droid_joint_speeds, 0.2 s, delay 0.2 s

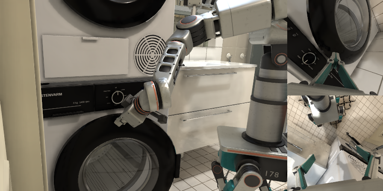R joints 113 2 -86 95 -108 114 -124, 414 63 1060, 0 0 -100, 0 100 0, 144. L joints 78 -2 120 77 105 117 45, 638 433 727, 62 -55 -56, 24 81 -54, 0. Torso joints 259. Camera 369 1180 1014, 23 -95 -23, -97 -24 3

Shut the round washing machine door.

[0.00, 0.00, 0.00, 0.00, 0.00, 0.00, 0.00, 0.00, -0.20, -0.03, 0.19, 0.11, -0.32, 0.28, 0.03, 1.00, 0.000]
